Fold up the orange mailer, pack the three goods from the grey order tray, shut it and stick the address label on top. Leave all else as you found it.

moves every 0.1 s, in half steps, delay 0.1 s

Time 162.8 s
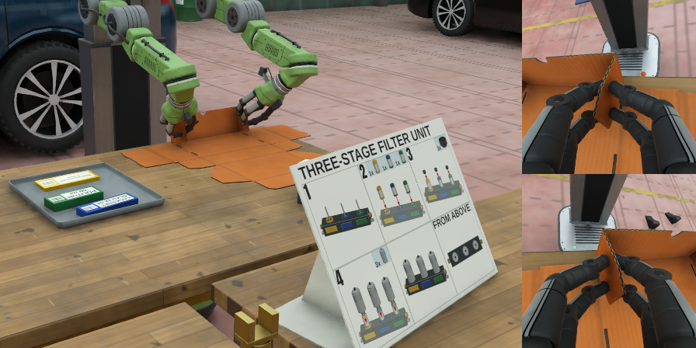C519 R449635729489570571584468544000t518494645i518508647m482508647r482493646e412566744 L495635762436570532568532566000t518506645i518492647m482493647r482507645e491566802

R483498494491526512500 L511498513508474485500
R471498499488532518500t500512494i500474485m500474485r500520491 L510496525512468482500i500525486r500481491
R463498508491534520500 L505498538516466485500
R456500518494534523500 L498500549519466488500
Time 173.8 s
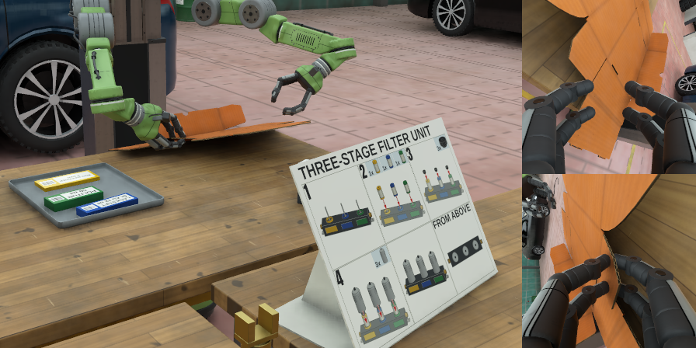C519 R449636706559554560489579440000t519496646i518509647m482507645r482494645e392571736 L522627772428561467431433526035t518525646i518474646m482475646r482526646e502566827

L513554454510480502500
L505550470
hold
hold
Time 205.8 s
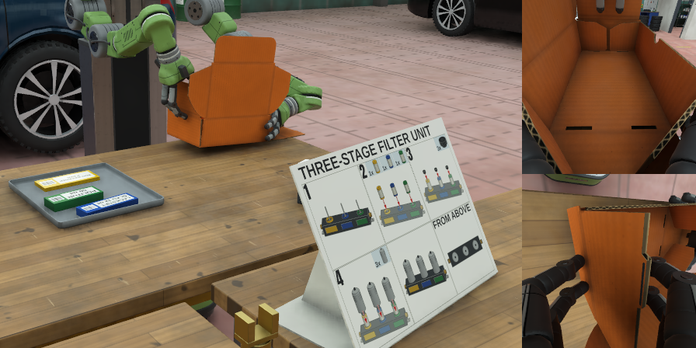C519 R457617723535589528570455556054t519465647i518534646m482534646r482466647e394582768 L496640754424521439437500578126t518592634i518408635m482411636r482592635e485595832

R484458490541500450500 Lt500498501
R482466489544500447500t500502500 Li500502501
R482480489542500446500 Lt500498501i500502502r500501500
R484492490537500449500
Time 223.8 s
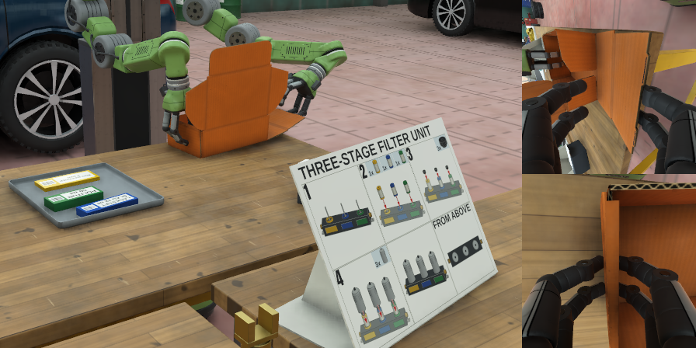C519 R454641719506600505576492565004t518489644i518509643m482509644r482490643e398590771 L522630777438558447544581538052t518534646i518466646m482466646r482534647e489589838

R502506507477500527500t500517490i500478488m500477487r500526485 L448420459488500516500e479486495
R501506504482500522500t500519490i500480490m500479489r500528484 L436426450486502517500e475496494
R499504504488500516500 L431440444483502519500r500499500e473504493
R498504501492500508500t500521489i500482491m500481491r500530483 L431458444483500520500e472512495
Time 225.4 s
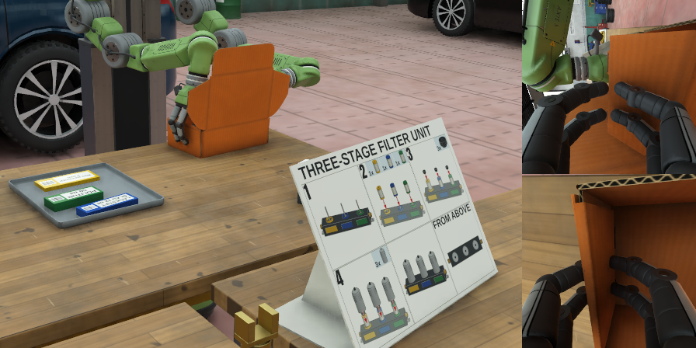C519 R455641719483597484574523563004t518488645i518507642m482507643r482488645e403590774 L494614753425512435509599508015t518517645i518486644m482485644r482514644e478593836

Lr500515503
Lt500527501i500510497m500510497r500495498
Lt500497497i500523491m500523491r500479491
Rt500520488i500482492m500481491 Lt500493496
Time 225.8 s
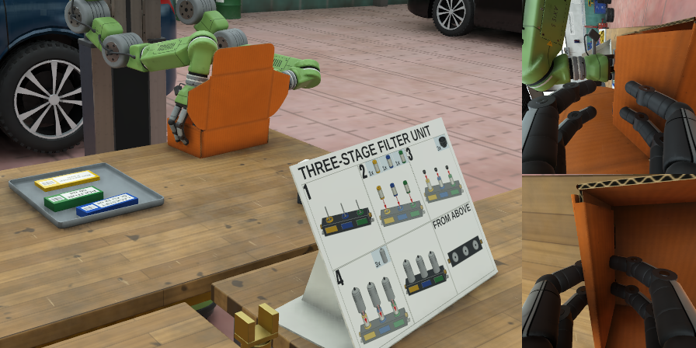C519 R455641719483597484574523563004t518488645i518507642m482507643r482488645e403590774 L494616753425512435510599508034t518528647i518478646m482478646r482523647e478594836

Lt500489499i500490503m500491503r500507502
Lt500496501m500482506
Lt500500503i500481506
L498500500t500499502i500494502m500494502r500506502
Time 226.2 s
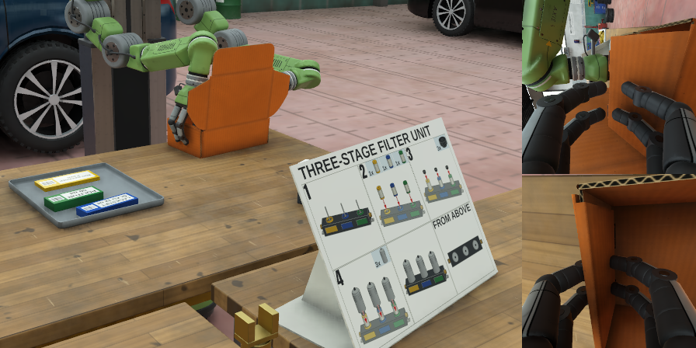C519 R455641719483597484574523563004t518488644i518507642m482507643r482488645e403590774 L494616753425512435509599508021t518521645i518484645m482484645r482516645e478594836

Rr500530481 L501506502502500499500t500500501r500506501
L506512508505500495500r500506501
L513516513509500488500t500501500r500508502
L517518516514500485500t500502500
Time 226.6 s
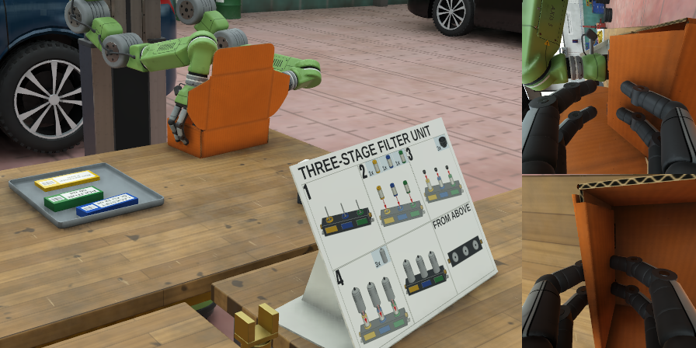C519 R455641719483597484574523564004t518488644i518507642m482507643r482488645e403590774 L495617754425515435511599510027t518520647i518478647m482477647r482518646e479593836

L518520519516500483500r500508502
L518524519515502481500r500507501
L513528513512502484500t500503500r500507501
L508530508509500490500
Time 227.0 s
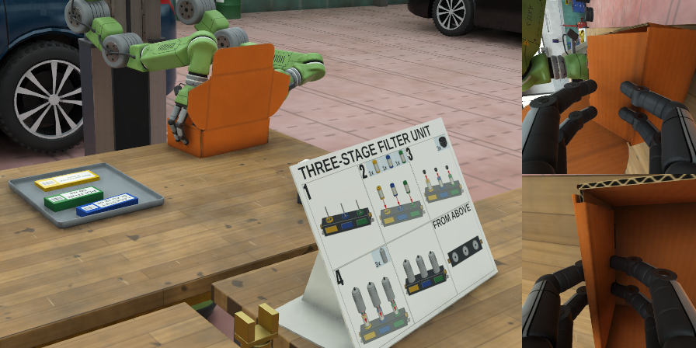C519 R455641719483597484574523563004t518488644i518507642m482507643r482488645e403590774 L499621758428530438523595519026t518520646i518478647m482478647r482520646e479593837

L501534504508500492500t501506502r500508502
Rt500521488i500483493m500482492 L496536501508500492500t500504502r500510503
L495518497512500486500t500500501r500504501
L493506496518500478500t500498500r500497500
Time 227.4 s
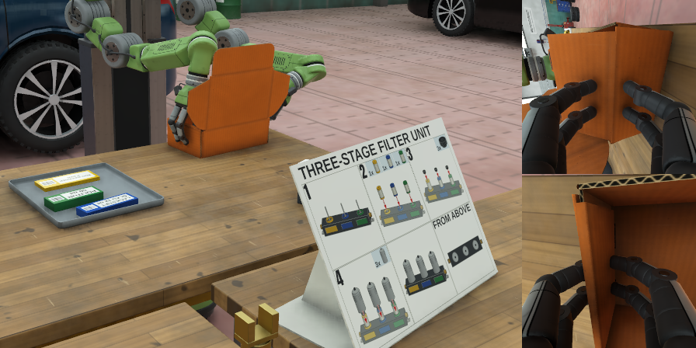C519 R455641719483597484574523563004t518488644i518507642m482507643r482488645e403590774 L501628759430538440529592525030t519524647i518478647m482477647r482527647e480593837

L491500496523500473500i500501499m500502499r500495499
L489502493523500473500r500495499
L489504493523500473500m500503499
L489506493523500473500
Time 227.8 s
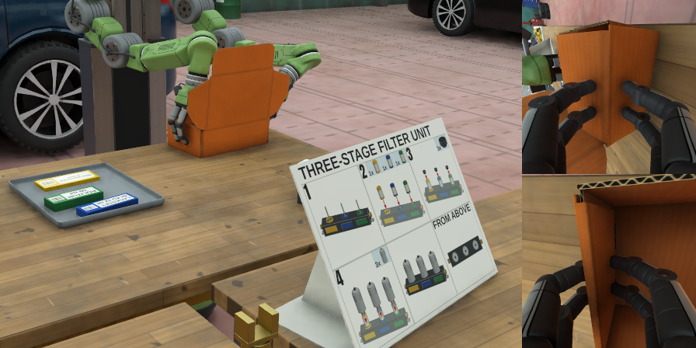C519 R455641719483597484574523563004t518488644i518507643m482508643r482488644e403590774 L500630758438558447544581538029t519522647i518478646m482477646r482524647e476593837

L489506493526500469500
Rr500530480 L489508493529500466500r500499500
L487512493534500463500i500501501
L487512493535500459500
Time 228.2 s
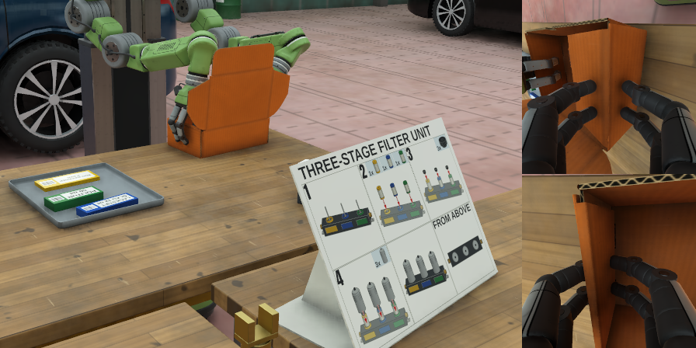C519 R455641719483597484574523563004t518488644i518507643m482508643r482488644e403590774 L499631757453579460560562551029t519522647i518477646m482478646r482523647e473592835

L487514495535500457500m500502501
L489516495537500458500
L491518496537500459500i500502500
L493518494532500462500
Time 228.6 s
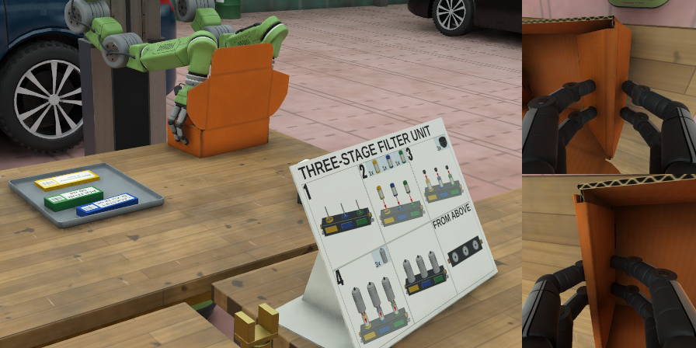C519 R455641719483597485574523563004t518488644i518507643m482508643r482489644e403590774 L497634756480596482573527562029t519522647i518477647m482478647r482522647e469590830

L494512499521500474500i500502500
Li500502500
Li500502500
hold
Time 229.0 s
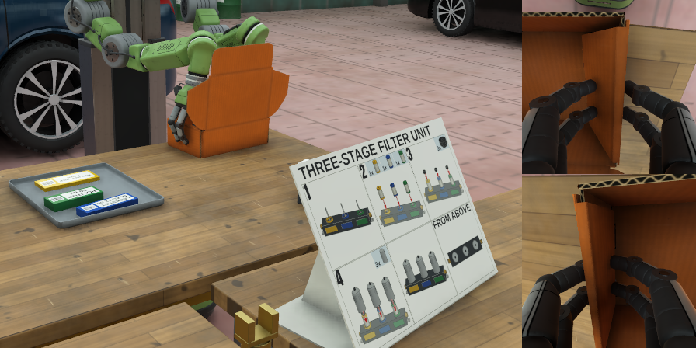C519 R455641719483597485574523563004t518488644i518507643m482508643r482489644e403590774 L497636756498600498576503565028t519522647i518478647m482478647r482522647e467589826

L500504502
R498504501505500495500t500521487i500483493m500482493r500531479 L500512502506500493500i500502499
R496504501511500490500 L500522502512500486500t500498499i500504499m500502499r500498499
R496504501513500487500 L500522502509500490500m500503499
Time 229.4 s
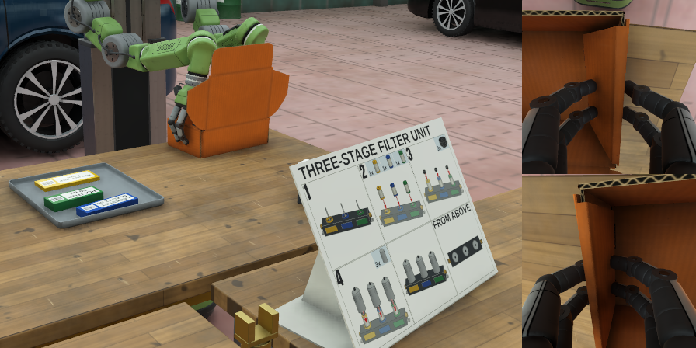C519 R455641719485598486574521564004t518488644i518507643m482508643r482489644e403590774 L497637756499600499576501565028t519522647i518478647m482479647r482522647e467589825

R496504501514500485500 L501518504t500497500i500501500m500502500r500497500
R496504501514502483500 L504512507497500503500t500496499i500505499m500506499r500495499
R498504501514500483500i500481491m500480491r500529480 L506508508491500510500t500487495i500518493m500519493r500482493
R498504501509500490500 L506504508488500514500t500480490i500530485m500530485r500471485
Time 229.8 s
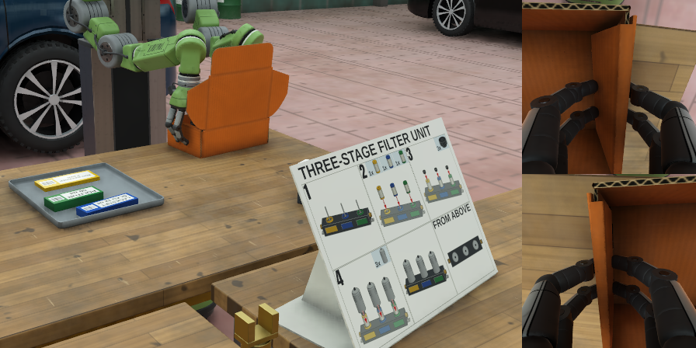C519 R454641719496600496576506565004t518489643i518509644m482509644r482490643e400590772 L498640756503600502576496565023t519519647i518480646m482481647r482520646e466590825

L506500508488500516500t500478489i500532483m500533482r500469483
Rt500518489i500479490m500478489r500528482 L507498506486500515500t500481491i500530485m500530484r500471485
L503494503487500513500t500484493i500521490m500521489r500475488
L501496502489500512500i500522489m500522489
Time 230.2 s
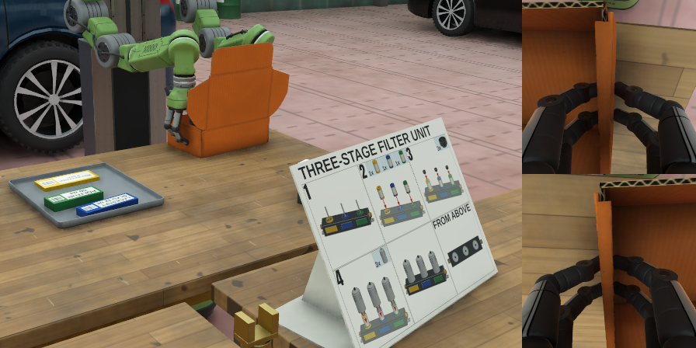C519 R454641719501600500576499565004t518490643i518509644m482509644r482490643e399590772 L499641757492599493576510565004t519511643i518491642m482492642r482511642e468591829

L501496502489500512500i500523488m500523488
Li500524487m500524487
hold
L498502500508500492500
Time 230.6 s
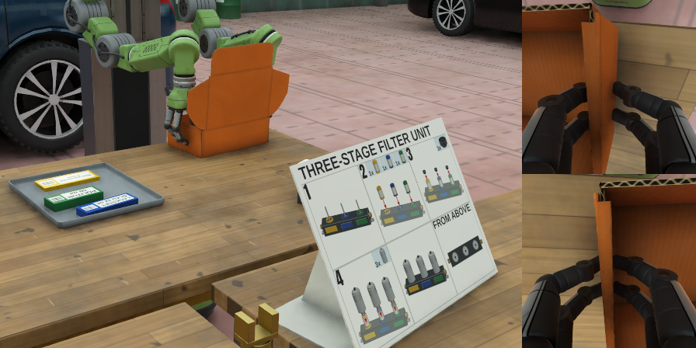C519 R454641719501600500576499565004t518490643i518509644m482509644r482490643e399590772 L499641758485598487574520564004t519509643i518490644m482490644r482510643e468592831

L497506497515500481500
L495506497518500478500
L494506499515500481500
L496502499509502488500
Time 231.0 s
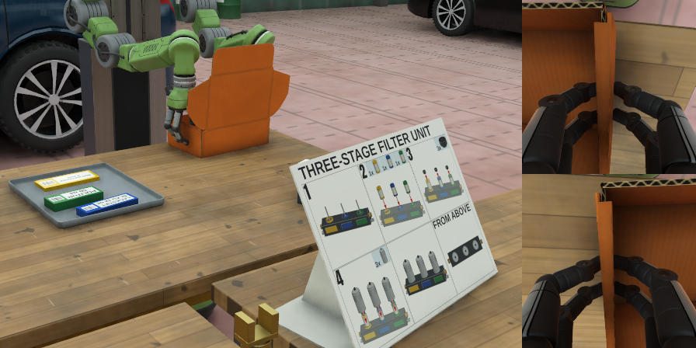C519 R454641719501600500576499565004t518490643i518509644m482509644r482490643e399590772 L499641757495600495576507565003t519510643i518491643m482491644r482510643e467591828

L498500501
L498500501502500500500
hold
hold
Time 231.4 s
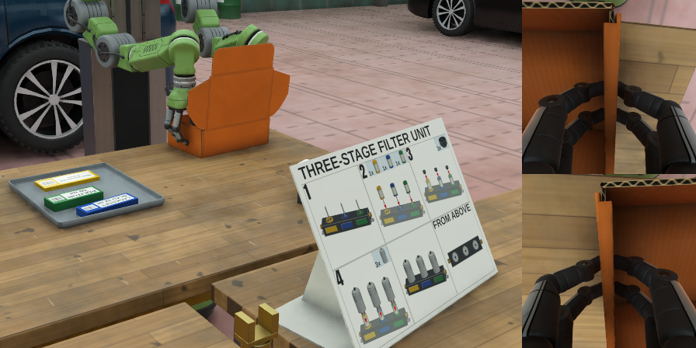C519 R455641719501600500576499565004t518490643i518509644m482509644r482490643e399590772 L499641757500600500576500565003t519510644i518491643m482492643r482511644e467591827

R499494494 L502488490
R502484484500502500500 L506480477500502500500
R504484474500504500500 L508482467500504500500
R505494470500504500500 L508492465500504500500
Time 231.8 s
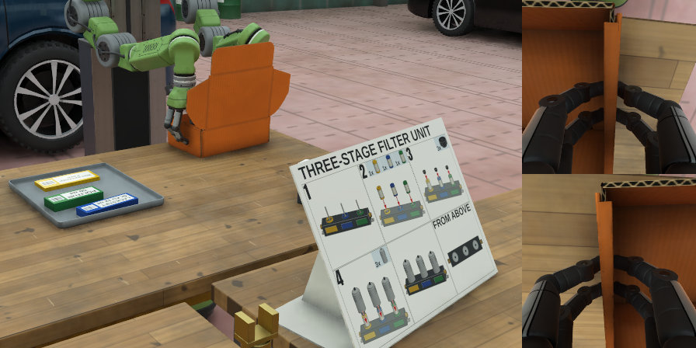C519 R455640717501600500576499564004t518490643i518509644m482509644r482490643e400589770 L500639755500600500577500564003t519510644i518491643m482491643r482511644e468589824

R507498463500504500500 L511496455498506500500
R509498455498506500500t500518490i500478489r500527483 L516498444498506500500
R510502451498508500500 L517502438498506500500
R507506454498506501500 L514506442498506500500
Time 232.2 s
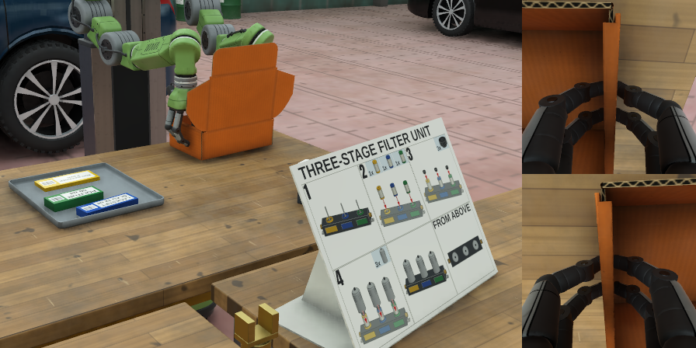C519 R456639709501600501579499561004t518490643i518509644m482509644r482490643e403587764 L503639745500600500579500561003t519510644i518491643m482492643r482511644e472586815

R505510472 L508510465499504498500
R502510492498502500500t500514493i500483492m500483492r500521488 L503510488t500488494i500517492m500517491r500480490
R499506504t500505498i500494498m500494498r500508497 L498506501t500496498i500506497m500506497r500493497
Rt500499500i500501500m500501500r500499500 Lt500501500i500499500m500499500r500501500
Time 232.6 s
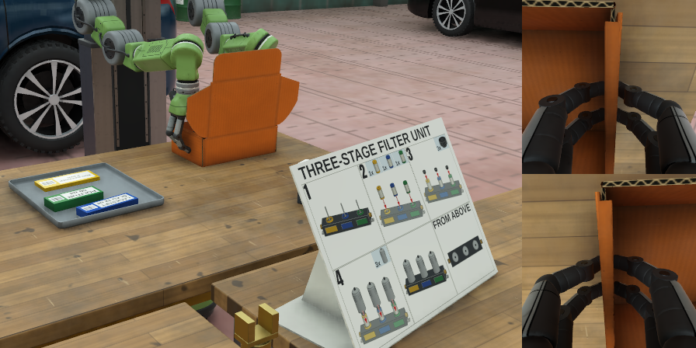C519 R458641702501600501581499559004t518490643i518509644m482509644r482490643e406585760 L505641737500600501581500559004t519511644i518491643m482492643r482511644e474584808

Rt500499500m500501500r500499500 Lt500501500i500499500m500499500
R498506501t500499499i500502500m500502500r500499499 Lt500501500i500498500m500498500r500501500
Rt500498500i500502500m500502500r500499500 Lt500502500i500498500m500498500r500501500
Rt500497500i500504500m500504500r500497500 Lt500503500i500496500m500496500r500503500
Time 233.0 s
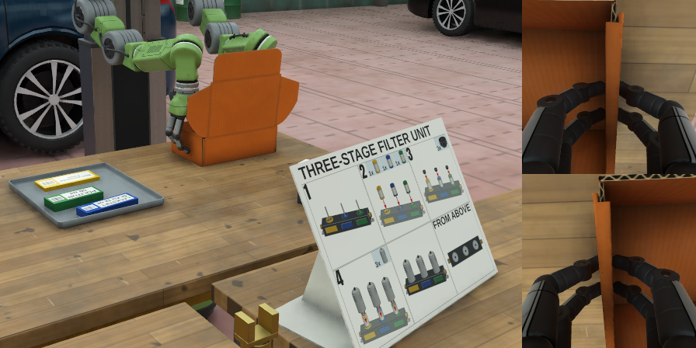C519 R458641702501600500581499559008t518487644i518511644m482511645r482488643e406586760 L505641737500600500581500559008t519513644i518489643m482490644r482513644e474584808

Rt500497500r500497500 Lt500503500r500503500
Rt500499500i500503500m500503500 Lt500501500i500498500m500498500
Rt500497501i500506501m500506501r500496501 Lt500503501i500496502m500495502r500503501
Rt500496503i500506502m500506502r500495503 Lt500504501i500495502m500494502r500504501
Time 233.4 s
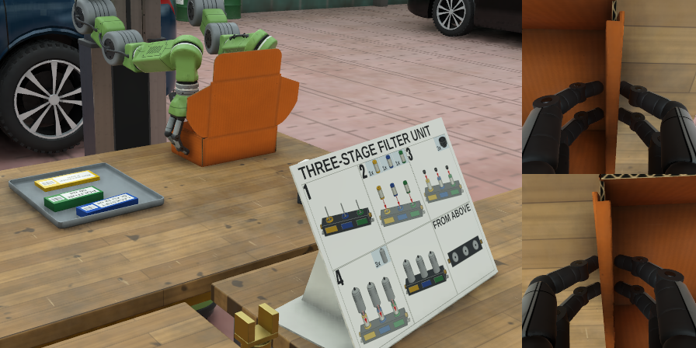C519 R458642702501600500581499559015t518484643i518514644m482515645r482485643e406586760 L505641737500600500581500559014t519516644i518486643m482486644r482516644e474585808

Rt500495503i500506502r500495503 Lt500505502i500494502m500493502r500504502
R500498502m500503501r500496502 Lr500504501
Rt500498501m500502500 Lt500502501i500497501m500497501r500503501
Ri500502500 Li500498501
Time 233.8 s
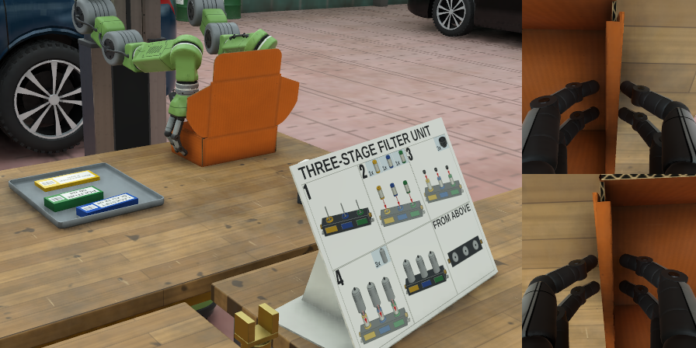C519 R458642702501600500581499559025t518480646i518520646m482520647r482480646e406586760 L505641737500600500581500559024t519521646i518480645m482480646r482520646e474584808

hold
R500490502t500499500r500499500e500496498 L500490502t500501500e500496498
R500476502e503488497 L500476502e501488496
R500470502e503482497 L500470502e501482496
R500474502e501480496 L497476503e501480496
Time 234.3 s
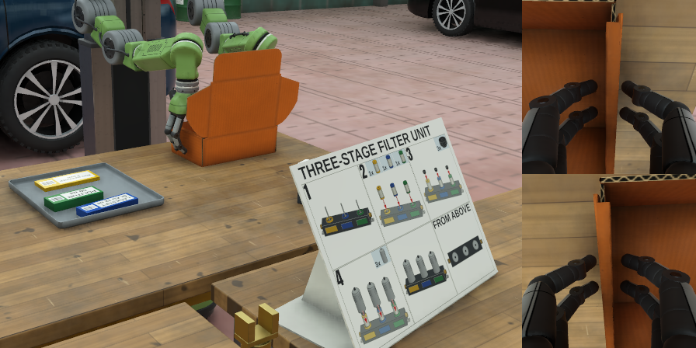C519 R458640702501600500581499559029t518478647i518522646m482522646r482478646e406585760 L505639737501600500581500559027t519522646i518479646m482478646r482522646e474584808

R500482502e500480498 L497482503e500480498
R500480502e500478498 L500480502e501478496
R498478501e500478498 L500476502e501478496
R498478501e500478498 L500478502e501478496
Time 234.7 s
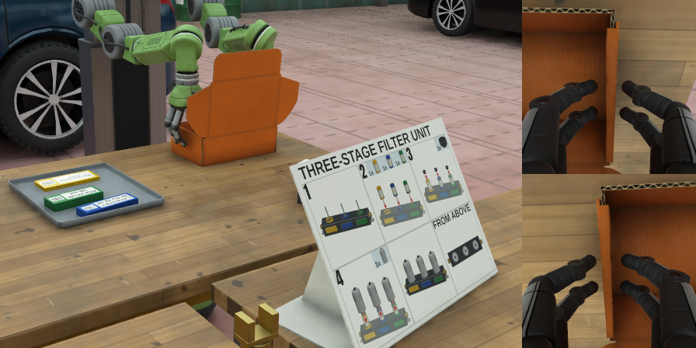C519 R458635703501600500581499559029t518478647i518522646m482522646r482478646e406580760 L505635737501600500581500559027t519522646i518479646m482478646r482522646e474579808

R500480502e500480498 L500480502e500480498
R500480502e502480499 L500480502e501480496
R500478502e500480498 L500480502e501480496
R500478502e500480498 L498480501e501480496
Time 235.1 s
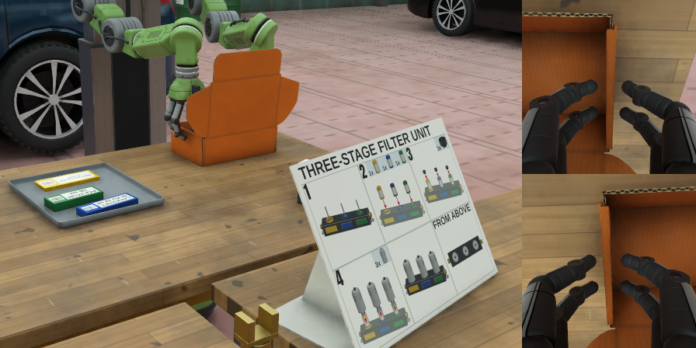C519 R458631702501600500581499559029t518478647i518522646m482522646r482478646e406576760 L505630737500600500581500559027t519522646i518479646m482478646r482522646e474575808

R500480502e500480498 L498480501e500480498
R498480501e500480498 L500478502e500480498
R498480501e500480498 L500480502e500480498
R500480502e500482498 L500480502e501480496
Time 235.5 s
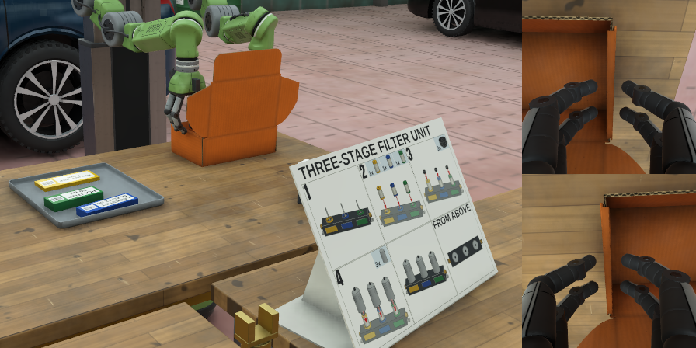C519 R458626702501600500581499559029t518478647i518522646m482522646r482478646e406572760 L505626737501600500581500559027t519522646i518479646m482478646r482522646e474571808

R500480502e502482499 L500482502e501480496
R500480502e502480499 L500480502e500480498
R500478502e500478498 L500478502e500480498
R499480504e500480498 L498478501e500480498
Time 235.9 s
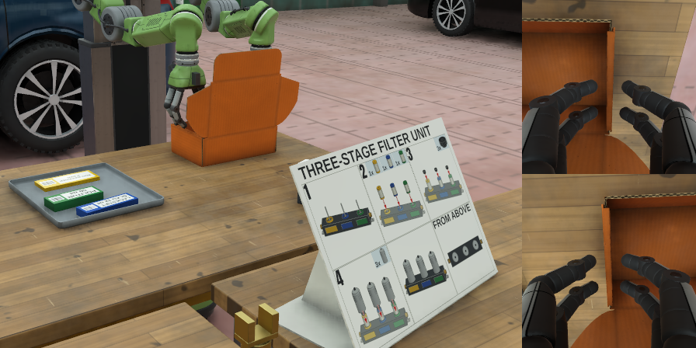C519 R458622702501600500581499559029t518478647i518522646m482522646r482478646e406568760 L505622737501600500581500559027t519522646i518479646m482478646r482522646e474567808

R499480504e500480498 L498480501e500480498
R498480501e501480496 L499480504e500480498
R498480501e501480496 L500480502e500480498
R500488502e500484498 L500488502e500484498
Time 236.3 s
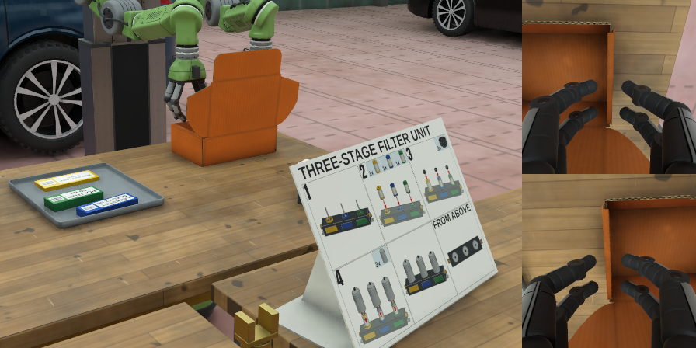C519 R458618703501600500581499559029t518478647i518522646m482522646r482478646e406564760 L505618737501600500581500559027t519522646i518479646m482478646r482522646e474563808

Re500488498 Le500488498
hold
hold
hold
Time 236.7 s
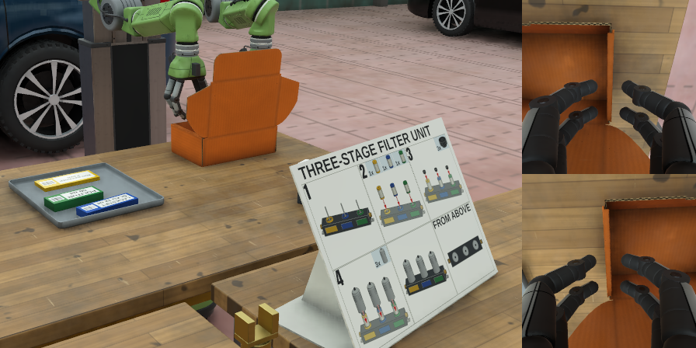C519 R458617703501600500581499559029t518478647i518522646m482522646r482478646e406561760 L505617737500600500581500559027t519522646i518479646m482478646r482522646e474560808

R507508506500498500500t500503500i500498500m500498500r500502500 L492510500t500498500i500502500m500502500r500498500
R514520510t500505500i500496500m500496500r500504500 L486524497500498500500t500496500i500504500m500505500r500496500
R510524509500498502500t500505500m500496500 L490526498t500496500i500505500
R503520505t500505500i500496500m500496500r500504500 L496520501t500496500i500505500m500505500r500496500
